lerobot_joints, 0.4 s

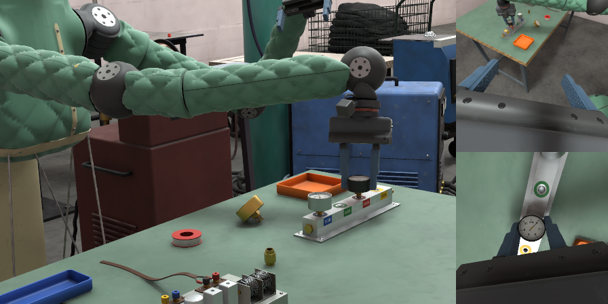R joints 81 2 -54 29 -141 98 90, 1113 -122 914, 8 -25 -97, -95 -33 0, 41. L joints 42 47 -3 112 99 -87 144, 730 347 1168, 36 -79 -49, -93 -29 -21, 110. Torso joints 594. Camera 1709 -1352 1316, -57 79 -24, 82 58 -4
{"right_j1.pos": 81.0, "right_j2.pos": 1.7, "right_j3.pos": -54.0, "right_j4.pos": 28.5, "right_j5.pos": -141.2, "right_j6.pos": 97.7, "right_j7.pos": 90.3, "right_grip.pos": 37, "left_j1.pos": 42.4, "left_j2.pos": 46.8, "left_j3.pos": -3.0, "left_j4.pos": 112.0, "left_j5.pos": 99.0, "left_j6.pos": -87.1, "left_j7.pos": 144.2, "left_grip.pos": 100, "t1.pos": 594.0}

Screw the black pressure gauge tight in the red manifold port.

{"right_j1.pos": 81.2, "right_j2.pos": 1.5, "right_j3.pos": -54.1, "right_j4.pos": 28.1, "right_j5.pos": -141.3, "right_j6.pos": 97.6, "right_j7.pos": 89.7, "right_grip.pos": 51, "left_j1.pos": 42.4, "left_j2.pos": 46.8, "left_j3.pos": -3.0, "left_j4.pos": 111.9, "left_j5.pos": 98.9, "left_j6.pos": -87.1, "left_j7.pos": 144.1, "left_grip.pos": 100, "t1.pos": 594.1}
